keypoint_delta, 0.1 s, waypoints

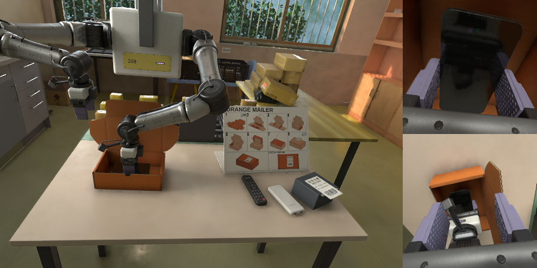R -387 368 825, -1 100 10, -6 -10 99, 60. L -225 578 802, 0 100 1, -6 -1 100, 71. Base. Camera 1436, 4 45 89, 100 -9 0

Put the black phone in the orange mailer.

R500500500501500500501500500 L502541501499501511500501485 B500500500
